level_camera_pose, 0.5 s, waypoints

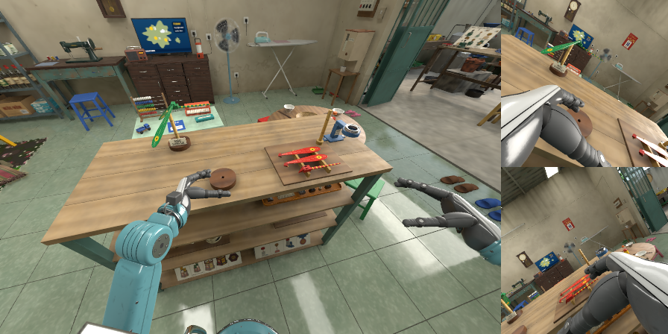R 370 335 229, -88 21 42, 41 -9 91, 96, tips 15 -12 123, 21 106 124, 4 106 125. L -100 371 318, 78 31 54, 60 -13 -79, 96, tips 15 12 123, 21 -106 124, 4 -106 125. Base. Head 9 44. Camera 488, 0 70 72, 100 0 0
R593584307412521542541491591096t500500500i500500500m500500500 L475593329578531554560487421096t500500500i500500500m500500500 B500500500 E500500

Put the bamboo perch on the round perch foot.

L475593329578531555560487421096 B549395564
